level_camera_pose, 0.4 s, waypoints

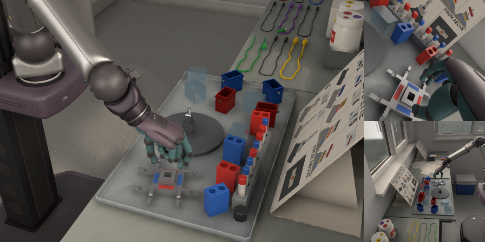R -37 697 829, 0 100 0, 99 0 -12, 46, tips 15 16 124, 23 77 125, 6 77 125, -10 40 66, -22 39 60. Base. Camera 778, 0 58 82, 100 1 0
R491674457500600500599500488046t500500500i500500500m500500500r500500500l500500500 B500500500

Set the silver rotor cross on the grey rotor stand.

R491685457500600500599500489046r500500501
